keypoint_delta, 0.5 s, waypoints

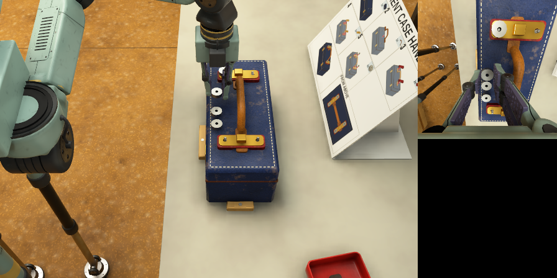R 9 662 670, 0 100 0, 100 0 2, 23. Base. Camera 1639, -1 78 62, 100 1 0

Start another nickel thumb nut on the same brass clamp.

R547457543512499478486499520
